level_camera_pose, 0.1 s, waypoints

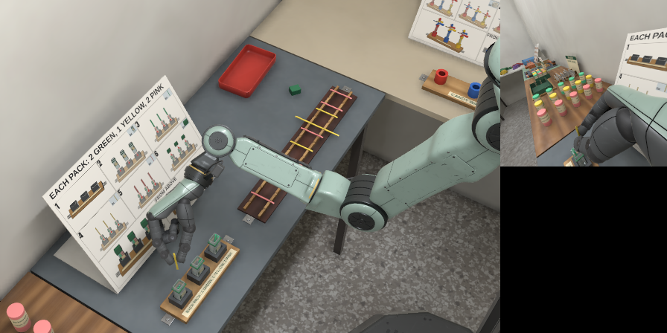R -152 1308 800, 13 65 -75, -99 3 -14, 0, tips 20 45 148, 22 67 149, 8 53 83, -14 50 74. Base. Camera 1449, 0 78 62, 100 -1 0
R462827450513565425401503486000t500500500i500500500m500500500r500500500 B500500500

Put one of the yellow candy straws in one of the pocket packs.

R463829445513566426401503485000r500500501
